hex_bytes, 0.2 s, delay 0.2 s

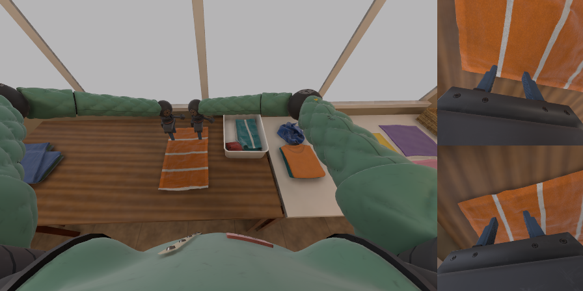R -116 705 631, 0 100 -1, 3 -1 -100, 55. L -288 706 624, 1 100 0, 3 0 -100, 54. Base. Head 0 52. Camera 794, 0 80 61, 100 0 0

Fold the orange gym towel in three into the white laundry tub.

7EA8298AF7FB7E57F08117F482B8AC8047FC7DC833800800800800800
